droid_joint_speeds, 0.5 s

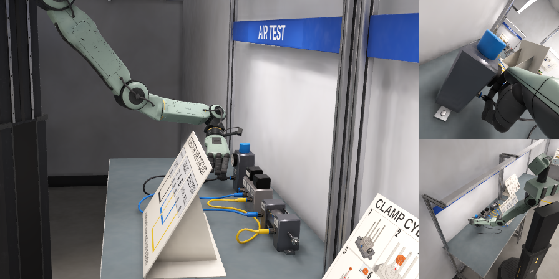R joints -51 32 48 -42 -102 115, 525 314 41, 7 -16 -98, 43 -89 18, 0, tips 23 43 127, 25 67 131, 8 54 75, -13 52 68. Torso joints 830. Base. Camera 1143 -1322 565, -37 91 -21, 92 38 3

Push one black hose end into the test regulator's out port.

[0.03, 0.11, -0.18, 0.06, 0.09, 0.03, 1.00, 0.000, 0.000, 0.000, 0.000, 0.000, 0.000, 0.000, 0.000, 0.000, 0.000, 0.000, 0.000, 0.000, 0.000, 0.000, -0.002]
